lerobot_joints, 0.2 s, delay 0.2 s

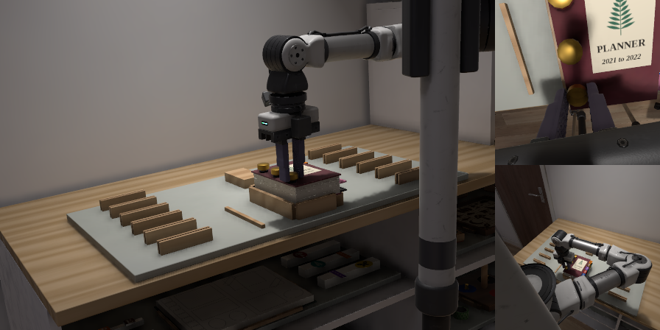R joints 19 82 -95 132 79 -92 87, 485 266 98, 3 1 -100, 44 -90 0, 24. Torso joints 690. Base. Camera -612 524 418, 95 -15 -26, -18 -98 -8
{"j1.pos": 18.8, "j2.pos": 81.8, "j3.pos": -95.0, "j4.pos": 131.7, "j5.pos": 79.0, "j6.pos": -91.8, "j7.pos": 87.3, "grip.pos": 22, "t1.pos": 690.0, "forward.pos": 0.0, "left.pos": 0.0, "turn_left.pos": 0.0}

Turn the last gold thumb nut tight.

{"j1.pos": 19.2, "j2.pos": 78.4, "j3.pos": -93.4, "j4.pos": 131.6, "j5.pos": 77.9, "j6.pos": -94.9, "j7.pos": 132.0, "grip.pos": 0, "t1.pos": 690.2, "forward.pos": 0.1, "left.pos": 0.2, "turn_left.pos": 0.0}
